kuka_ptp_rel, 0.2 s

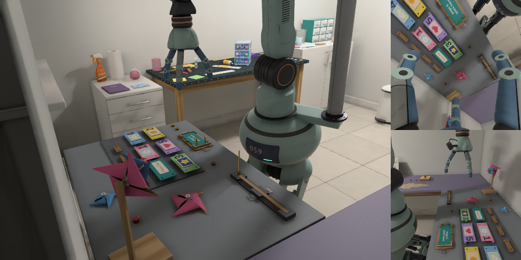R joints 22 -9 110 4 70 -113, 325 -124 1082, 0 0 -100, 0 100 0, 142, tips 0 -82 147, 71 41 147, -71 41 147. Torso joints 203. Base. Camera 972 468 1301, -69 -60 -41, -64 77 -4

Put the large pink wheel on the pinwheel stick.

PTP_REL {A1 0.16, A2 -0.16, A3 0.15, A4 0.07, A5 -0.02, A6 -0.18}
SET_base({forward 14.1, left -3.9, turn_left 0.00})
